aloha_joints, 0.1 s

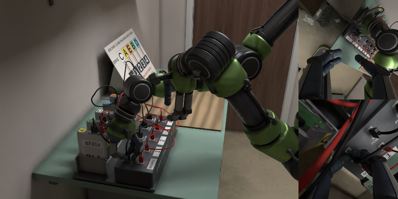R joints -34 40 51 9 -56 159, 629 150 85, -2 -11 -99, -63 -77 9, 1, tips 0 1 140, 12 15 143, -12 24 146. L joints 21 6 137 61 -103 139, 469 221 315, 27 -27 -92, 52 -77 38, 32, tips 0 25 145, 12 -24 147, -12 -24 146. Torso joints 722. Base. Camera 330 953 690, 24 -87 -43, -97 -25 -2
[0.375, 0.105, 2.389, 1.062, -1.796, 2.430, 0.25, 0.000, 0.025, 0.145, 0.012, -0.024, 0.147, -0.012, -0.024, 0.146, -0.589, 0.694, 0.881, 0.151, -0.986, 2.783, 0.01, 0.000, 0.001, 0.140, 0.012, 0.015, 0.143, -0.012, 0.024, 0.146, 0.722, 0.000, 0.000, 0.000]

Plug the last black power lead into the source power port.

[0.375, 0.106, 2.391, 1.063, -1.798, 2.433, 0.25, 0.000, 0.025, 0.145, 0.012, -0.024, 0.146, -0.012, -0.024, 0.147, -0.587, 0.680, 0.911, 0.158, -1.010, 2.784, 0.00, 0.000, 0.020, 0.128, 0.012, -0.017, 0.125, -0.012, 0.023, 0.146, 0.721, 0.000, 0.000, 0.000]
